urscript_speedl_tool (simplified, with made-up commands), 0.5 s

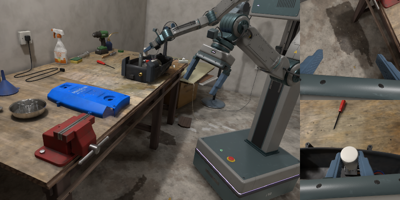R -4 338 1666, -70 65 29, 39 1 92, 30. L 183 231 671, -41 90 -17, -58 -11 81, 110. Camera 1087, 3 41 91, 100 -8 0

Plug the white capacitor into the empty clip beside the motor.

right: speedl(in_tool([-0.008, 0.000, 0.005, 0.00, 0.00, 0.00]), a=5)
right: rq_move(254)
left: speedl(in_tool([0.000, 0.000, 0.000, 0.00, 0.00, 0.00]), a=5)
left: rq_move(0)
